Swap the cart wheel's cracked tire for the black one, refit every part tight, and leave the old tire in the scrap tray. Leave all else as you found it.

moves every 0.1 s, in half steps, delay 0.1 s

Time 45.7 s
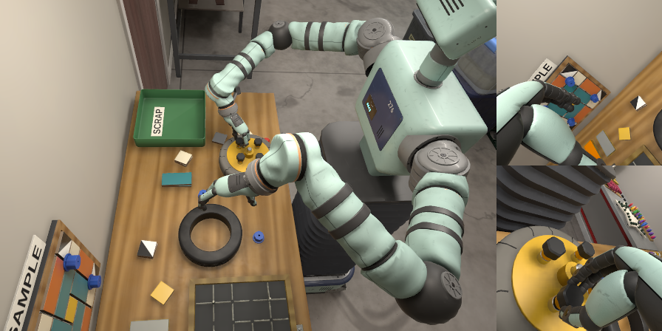C556 R516722425501600500574499433021t511523604i520556606m506557605e546661490 L507647325501600500600499507081t513510603i520411604m505411605e584623279

R504496501502392500500
R503496503502392500500
R503496503502392502500t502513497i499492498
R503496503502420502500t501506499i500496499m500498500
Rt499500500i499500500m500501500
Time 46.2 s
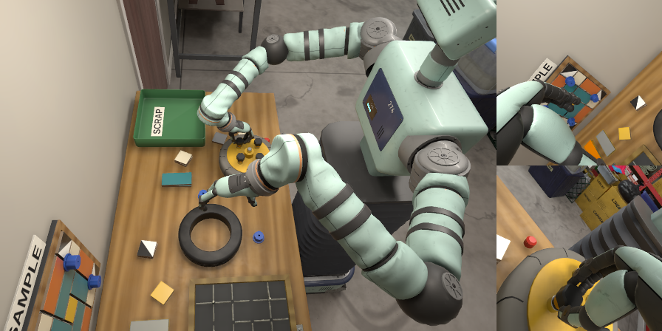C556 R516722425501600500595500530021t512522604i520556606m506556604e540659469 L507647325500600500600500507081t513510603i520411604m505411605e584623279

Rt499499500i500501500
Rt499499500i500501500m500502500
Rt500498500i500502500m500502500
Rt500497500i500503500m500504500
Rt500497500i500503500
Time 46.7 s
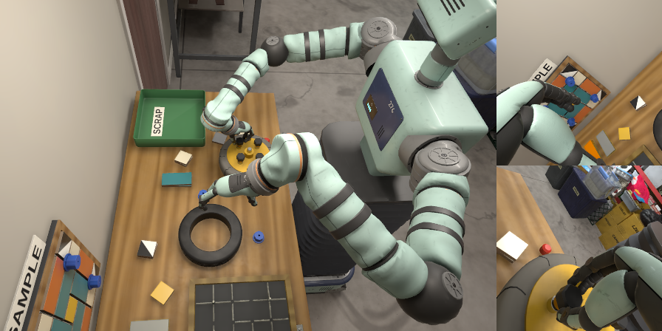C556 R516721425500600500590500544026t512519605i520558606m506558605e540659467 L507647325500600500600500507081t513510603i520411604m505411605e584623279

Rt500498500i500504500m500502500
Ri500502499
R503498503500528500500
R502498502500574500500
R501498504500600500500m500501501
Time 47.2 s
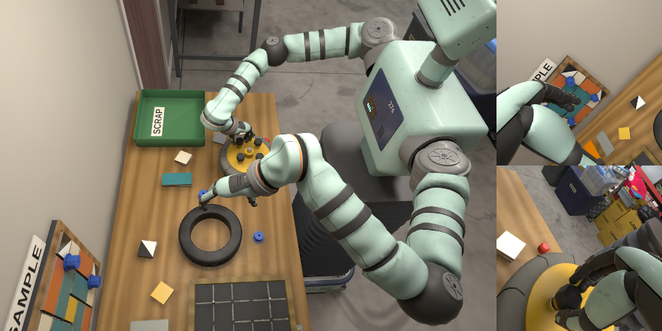C556 R517722425500600501593500535032t512517605i520562605m506561605e540659468 L507647325500600500600500507081t513510603i520411604m505411605e584623279

R501498504500608500500t501500500e514504568
R501498504500610500500
R501496504498610502500
R503496505498610502500
R503498503498610500500
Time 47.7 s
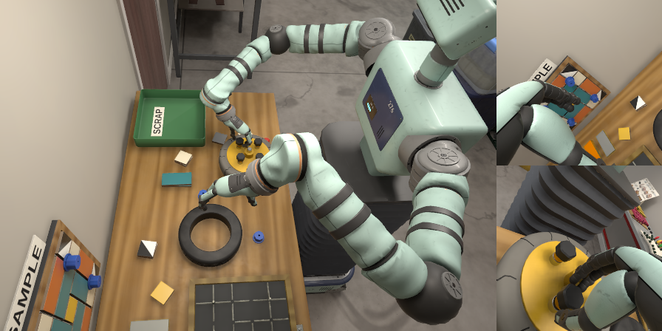C556 R516722425500600501580501440032t513517605i520562605m506562606e545661487 L507647325500600500600500507081t513510603i520411604m505411605e584623279

R503498503498610500500e542490579
R502496502500610502500
R502498502500606502500
R504498501498598502500
R507496497498594500500e526518524
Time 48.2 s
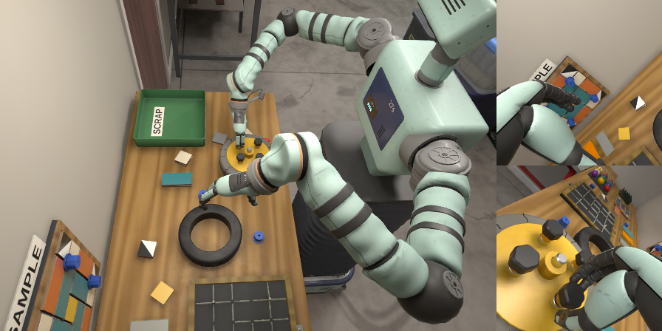C556 R516722426500600502488502401032t513517605i520562605m506562606e555656507 L507647325500600500600500507081t513510603i520411604m505411605e584623279

R507496497498598500500
R502498500500604502500
R502496500500608502500
R502496500499610504500
R500496500502610502500
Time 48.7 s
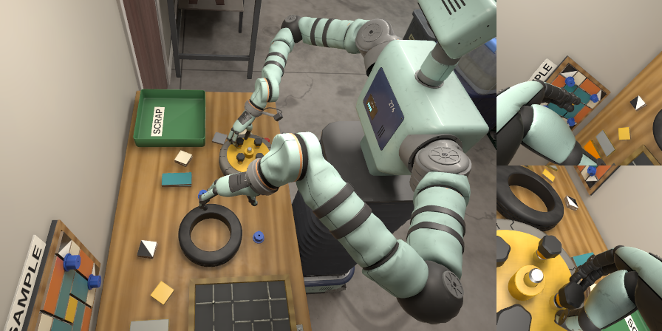C556 R517722426502600499412501453033t513517605i520562605m506562606e560667508 L507647325500600500600500507081t513510603i520411604m505411605e584623279

R500496500504610501500t500504500i500497500m500495500
R504498499504610501500t500505500i500495500m500494499
R504498499503594503500t500505500m500494499
R504498499503550503500t500505500i500495500m500494500
Rt500501500i499500500m500499500
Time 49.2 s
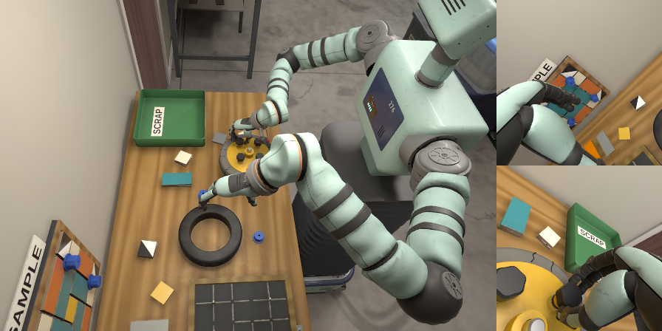C556 R517722426500600499413501549024t513521605i520558605m506557605e558685487 L507647325501600500600499507081t513510603i520411604m505411605e584623279

Rt501505499i499498500m500497499
R503498503500486498500t502511497i499495499m499495497
R502498502500446498500t501513496i499493498m499493497
R502498502500408500500
R502496502500392500500t500513496i499492498m500493498
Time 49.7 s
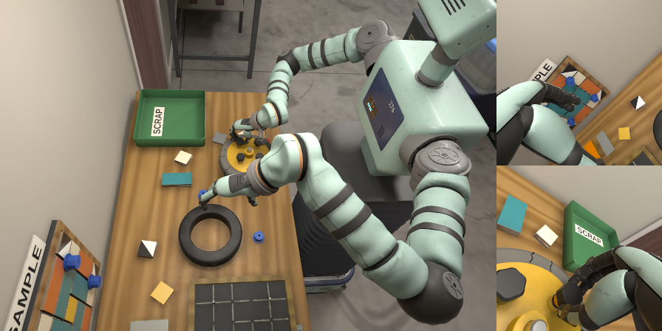C556 R517722426500600500408500539021t514523604i520558605m505556605e558683490 L507647325500600500600500507081t513510603i520411604m505411605e584623279

R502496502500388500500
R502496500498388498500
R504498501498390498500e502428549
R504498501498394500500
R504496501498398500500
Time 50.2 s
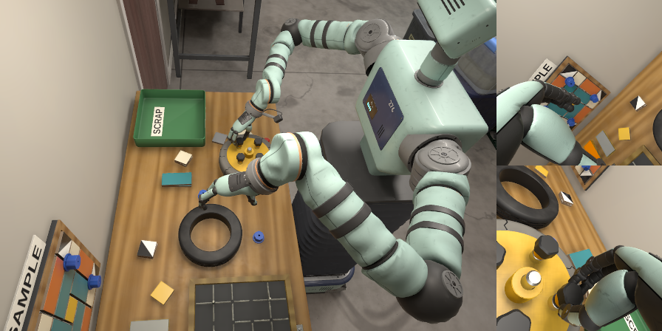C556 R516722426501600501420501440021t513524604i520558605m505556605e560666509 L507647326500600500600500507081t513510603i520411604m505411605e584623279

R504496501498402498500
R502496502500402498500
R502496500500398500500
R504496501498392500500
R504496501498390498500
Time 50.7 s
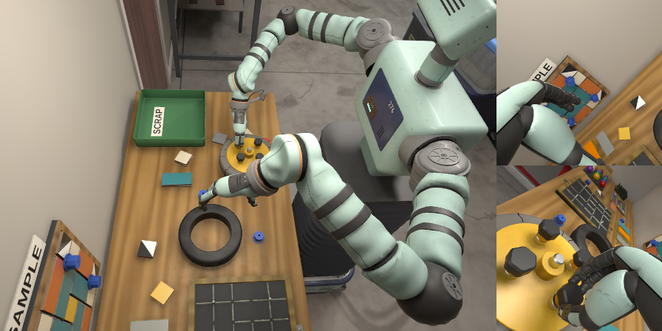C556 R516722426500600501504501400021t513524604i520558605m505556605e554657506 L507647325500600500600500507081t513510603i520411604m505411605e584623279

R504496499498390498500
R506496499500390500500
R506496501500392500500
R506496501502392500500
R506496501502390502500
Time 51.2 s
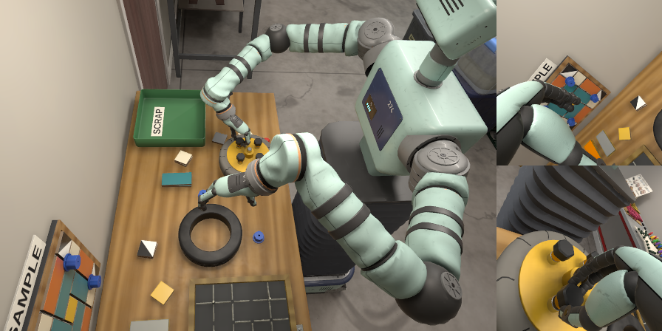C556 R516722425501600499588499453021t512523604i520557605m505555605e543660484 L507647325501600500600499507081t513510603i520411604m505411605e584623279

R505496503502390502500
R503496503502396502500t501512498i499495499m500495498
R503496503502430500500t500505499i500498499m500498499
Rt499500500i500501500m500501500
R503496505502496502500t499499500
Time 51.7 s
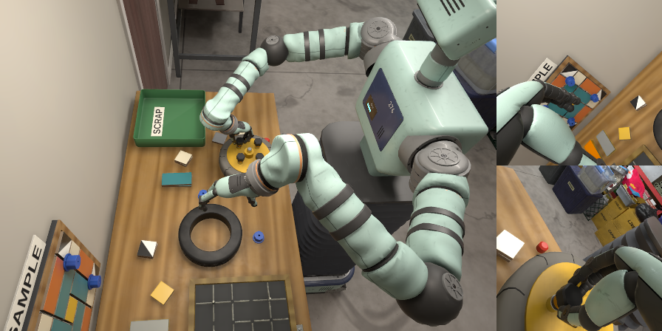C556 R517721425501600500590499543022t513521605i520557605m505555605e540658467 L507647325500600500600500507081t513510603i520411604m505411605e584623279

R501496504502502502500t499499500i500502500m500502500
R502498502500536500500t500498499i500503500m500503500
R502498502500582500500t500497499i500503500m500504500
R501498504500604500500m500503500
R501498504500608500500t500499500m500503500e515504571
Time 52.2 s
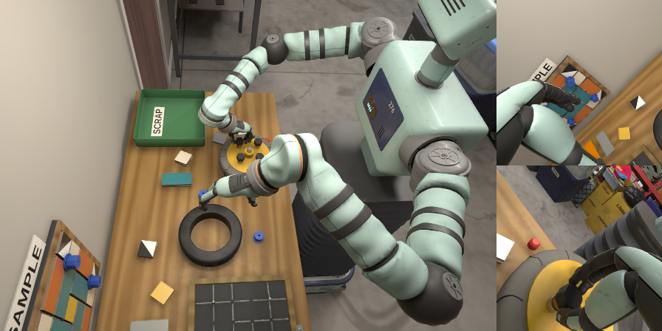C556 R517721425500600501599500516028t512518604i520560605m505559605e540659470 L507647325500600500600500507081t513510603i520411604m505411605e584623279

R503498505500610500500i500501500
R503496505500610502500
R502496502498610502500
R502498502498610500500m501500500
R502498502498610500500e542488579
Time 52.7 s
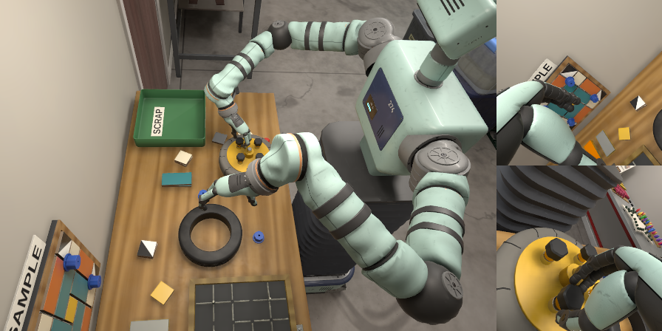C556 R516721426500600501563501423032t512517604i520561605m505561605e547660493 L507647325500600500600500507081t513510603i520411604m505411605e584623279

R503498503500610502500
R503496503500604502500
R504496501498598502500e521478535
R507498497498596502500e530534523
R507498497498600500500e537578510
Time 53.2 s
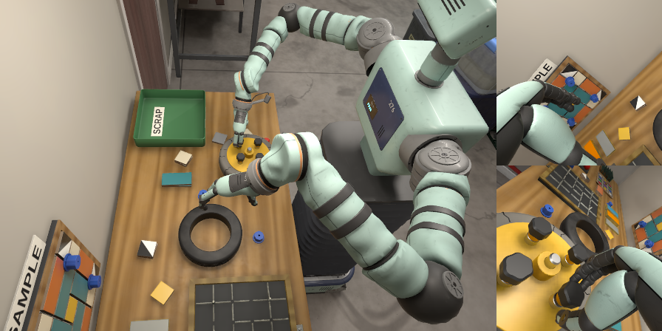C556 R516722426501600501468501405032t512517604i520562605m506562605e556654509 L507647325500600500600500507081t513510603i520411604m505411605e584623279

R502496500500606502500
R500496502499608504500
R500496500499610504500
R502496500502610502500
R502496498502610500500t501504501i500495500m500495500
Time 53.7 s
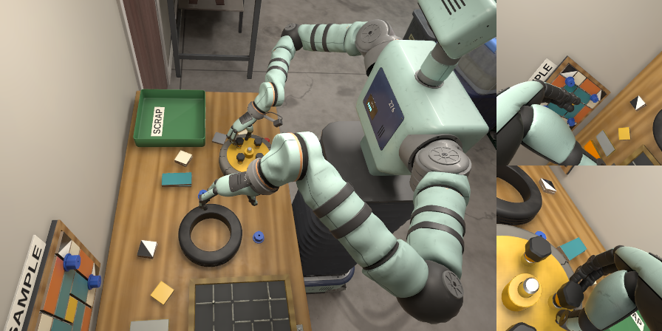C556 R517722426501600499403500476032t512517604i520562605m506562605e560673504 L507646325500600500600500507081t513510603i520411604m505411605e584623279

R502498498502610500500e491568398
R504498499504588501500t500504500i500495500m500495500
R504496499504542501500t500505500i500501500m500495500
Rt500505500i500501500m500499500
Rt501502500i500498500m500498499
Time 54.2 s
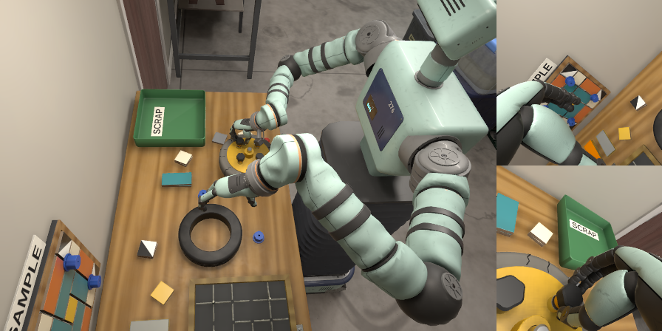C556 R517721425500600499416500554024t512521605i520558606m506557606e559688484 L507647325501600500600499507081t513510603i520411604m505411605e584623279

R503498503t501507498i499494499m499495498
Rt501511496i499492498m499492497
hold
R502498502500478500500t500509498i499494499m500495498
R503496503500436500500
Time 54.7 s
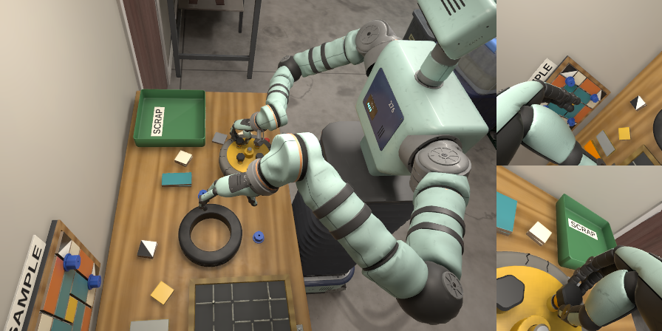C556 R517721426500600500416500554021t513523604i520557605m505556605e559688484 L507647325500600500600500507081t513510603i520411604m505411605e584623279

R503496503500404500500t500510498
R502496502498390500500t500511497i499493498m500494498
R502496502498388498500t500513497i499492498m500493498
R504496501500390498500t500513496e507428565
R504496501498390500500
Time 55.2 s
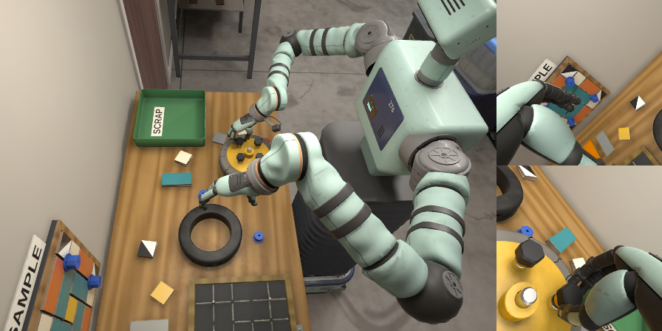C556 R517721426500600500404501472021t513523604i520558605m505556605e560674504 L507647325500600500600500507081t513510603i520411604m505411605e584623279

R504496501498392498500i499491498m500492497
R504496501498396498500
R502496502498400500500
R502494502498402500500
R504494501498398498500
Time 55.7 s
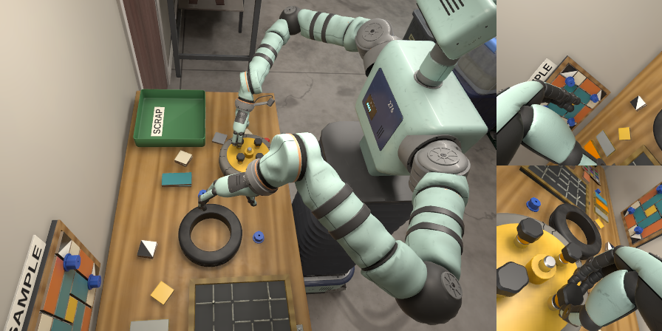C556 R516721426500600501472501404021t512524604i521558606m505557605e557657509 L507647325501600500600499507081t513510603i520411604m505411605e584623279

R504494501498398498500
R502494500498424500500
R502494500498458500500
R504490501500482500500
R504482501t502511497i498493498m500494498
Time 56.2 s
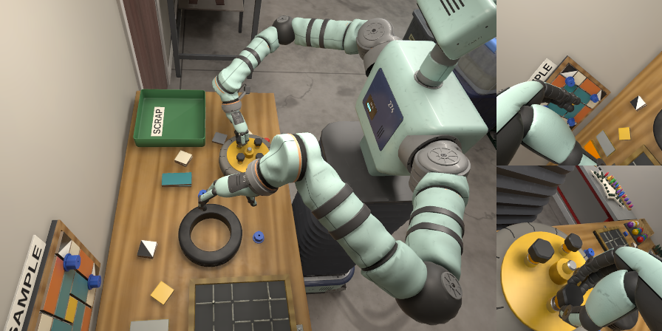C556 R516721426500600499546499411021t511523604i521557606m505556605e550661499 L507647325501600500600499507081t513510603i520411604m505411605e584623279

R504474501t502509498i499495498m500495498
R502472500
R500476500
R502482502m500496499
R502490502
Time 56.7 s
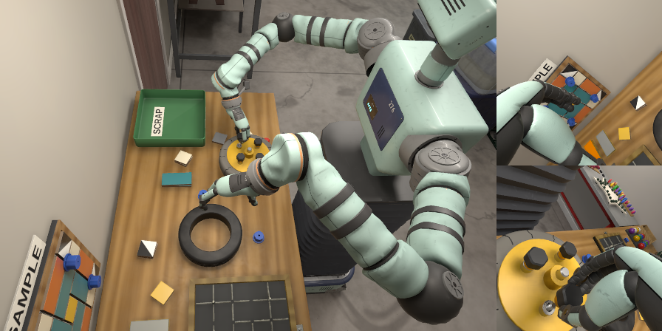C556 R516715426500600500548500412021t513522604i520557605m505556605e549658499 L507647325500600500600500507081t513510603i520411604m505411605e584623279

R502494500
hold
hold
R501500513500508500500
R502502529500520500500
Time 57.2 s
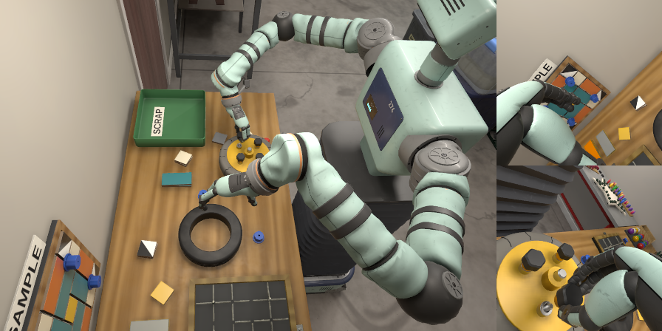C556 R516714426500600500548500412022t513522604i520557605m505556605e549657499 L507647325500600500600500507081t513510603i520411604m505411605e584623279

R503506552500536500500
R503510570500548500500
R503516580500554500500
R503520582500558500500t501511497i499494499m500495498
R503524580500558500500t501512497i498493499m500494498
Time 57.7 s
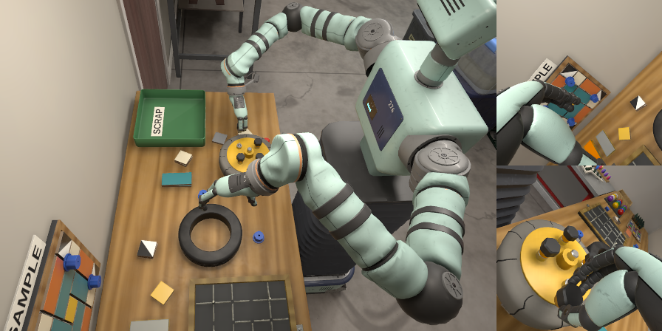C556 R516717441500600500513500401022t513522604i520557605m505556605e560656514 L507647325500600500600500507081t513510603i520411604m505411605e584623279

R502528576500558500500t501513497
R500532574500558500500
R501538572500558500500t501510497i499494498m500495498
R502546568502558500500t501509498m500496499e532488521
R503552562502560500500t501510497
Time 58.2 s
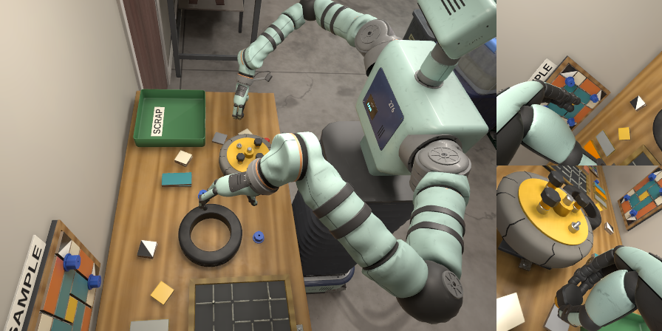C556 R516726462501600499457500410021t513523604i520557605m505556605e576653526 L507647325500600500600500507081t513510603i520411604m505411605e584623279

R503558552502560500500t501512497i499493499m500495499
R503566542500558500500t501513496m500494498
R502568527500552502500i499493498
R501564516502546502500
R500550508502532500500
